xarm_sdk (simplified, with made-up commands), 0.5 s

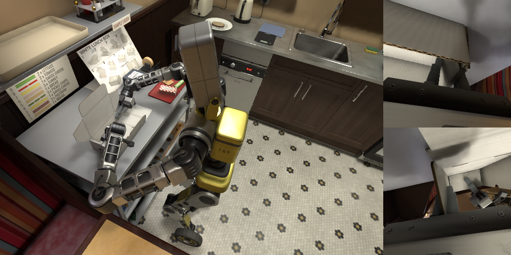R 547 -71 49, 1 93 -37, -100 2 1, 3. L 475 135 42, 44 -1 -90, 1 100 -1, 24. Base. Camera -33 612 938, 14 -64 -75, -95 -30 9
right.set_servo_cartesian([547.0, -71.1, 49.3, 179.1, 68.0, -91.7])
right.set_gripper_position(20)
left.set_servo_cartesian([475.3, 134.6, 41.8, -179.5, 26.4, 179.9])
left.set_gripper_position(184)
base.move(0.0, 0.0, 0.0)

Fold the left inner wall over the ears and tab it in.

right.set_servo_cartesian([545.1, -71.4, 45.4, 179.4, 68.0, -90.7])
right.set_gripper_position(0)
left.set_servo_cartesian([474.7, 135.9, 36.5, -179.3, 27.1, 180.4])
left.set_gripper_position(61)
